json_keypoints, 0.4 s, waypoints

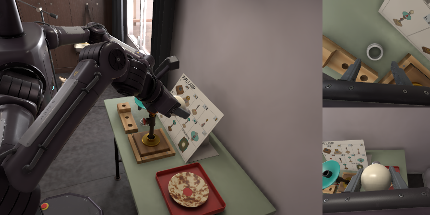R 484 -302 475, 74 20 -65, 18 -98 -10, 56. L 554 217 94, 1 -3 -100, 58 -82 3, 68. Base. Camera 225 -786 846, 32 76 -57, 94 -34 7
{"right": {"points": [395.5, -325.9, 552.8, 477.1, -264.5, 479.2, 490.5, -339.3, 471.3]}, "left": {"points": [552.2, 219.8, 214.4, 579.0, 181.0, 95.7, 528.2, 252.6, 93.3]}, "base": [0.0, 0.0, 0.000]}

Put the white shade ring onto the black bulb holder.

{"right": {"points": [395.2, -326.1, 552.9, 477.3, -267.4, 479.2, 489.8, -336.5, 471.8]}, "left": {"points": [554.1, 218.1, 139.8, 579.8, 182.2, 19.9, 528.9, 253.7, 19.7]}}
